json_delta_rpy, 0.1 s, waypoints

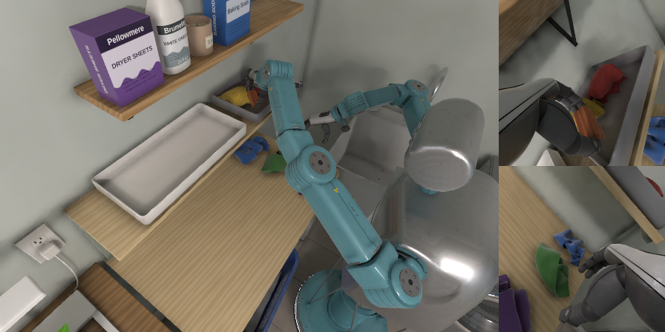R 456 -248 1043, 0 0 -100, 99 11 0, 69, tips 15 5 125, 21 88 126, 4 89 125. L 655 -91 1246, 24 -6 -97, -80 56 -23, 55, tips 15 -11 124, 21 -80 125, 5 -81 125. Base. Camera 229 590 1787, 36 -56 -75, -82 -57 3

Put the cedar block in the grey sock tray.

{"right": {"position": {"x": 0.2, "y": -0.7, "z": 0.5}, "rotation": {"roll": 0.0, "pitch": -0.3, "yaw": 0.1}, "thumb": {"thumb_x": 0.1, "thumb_y": -0.1, "thumb_z": -0.2}, "index": {"index_x": 0.0, "index_y": 0.2, "index_z": 0.0}, "middle": {"middle_x": 0.0, "middle_y": -0.6, "middle_z": 0.3}}, "left": {"position": {"x": 5.4, "y": -2.4, "z": -14.0}, "rotation": {"roll": -1.3, "pitch": -0.8, "yaw": 0.5}, "grip": 0.42, "thumb": {"thumb_x": 1.5, "thumb_y": -16.7, "thumb_z": -1.6}, "index": {"index_x": -0.4, "index_y": 10.1, "index_z": -1.1}, "middle": {"middle_x": 0.3, "middle_y": 5.5, "middle_z": -0.9}}}
